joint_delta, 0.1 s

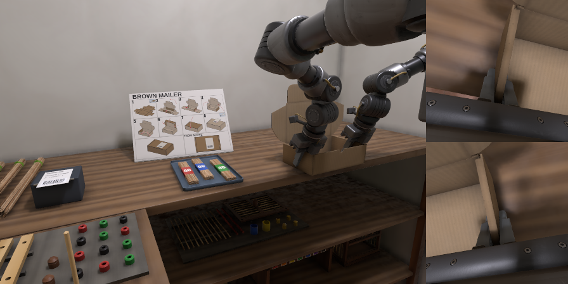R joints 82 34 -113 100 -52 -35 -28, 581 -243 28, 45 -2 -89, -3 -100 0, 10. L joints 84 -4 -118 79 -59 -27 -8, 582 -3 27, 45 -2 -89, -4 -100 0, 9. Torso joints 764. Base. Camera -121 651 362, 88 -40 -26, -43 -90 -4

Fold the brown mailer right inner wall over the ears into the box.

R485497495482519498488490 L501501500498504502493491 T499 B500500500
